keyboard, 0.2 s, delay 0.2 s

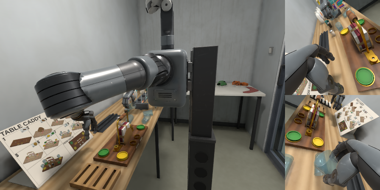R -129 413 1147, 10 99 -5, -68 3 -74, 46, tips 17 14 124, 26 76 124, 6 76 125, -15 72 121. L -310 394 704, 2 100 0, -5 0 -100, 72, tips 17 -2 123, 28 -90 125, 6 -91 124, -13 -40 66. Base. Camera 545, -2 27 96, 100 6 0

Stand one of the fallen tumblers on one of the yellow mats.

R> a6 r2 s21 k6 e5 l2 x15
